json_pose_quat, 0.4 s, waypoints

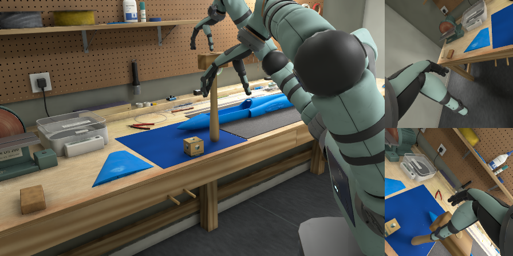R 513 -462 1312, 4 3 -100, 82 -58 2, 76, tips 13 -5 104, 18 83 106, 3 84 105. L 405 -5 1250, 0 0 -100, -100 0 0, 81, tips 13 10 103, 18 -89 104, 3 -90 105. Camera 375 763 1422, 14 -94 -32, -99 -14 -4
{"right": {"position": [0.513, -0.462, 1.312], "rotation": [0.003, -0.887, -0.461, -0.026], "gripper": 0.076, "thumb": [0.013, -0.005, 0.104], "index": [0.018, 0.083, 0.106], "middle": [0.003, 0.084, 0.105]}, "left": {"position": [0.405, -0.005, 1.250], "rotation": [0.000, 0.708, -0.707, -0.001], "gripper": 0.081, "thumb": [0.013, 0.010, 0.103], "index": [0.018, -0.089, 0.104], "middle": [0.003, -0.090, 0.105]}}

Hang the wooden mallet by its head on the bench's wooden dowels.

{"right": {"position": [0.480, -0.523, 1.328], "rotation": [0.016, -0.922, -0.382, 0.059], "thumb": [0.013, -0.005, 0.105]}, "left": {"position": [0.406, -0.005, 1.250], "rotation": [0.000, 0.707, -0.707, 0.000]}}
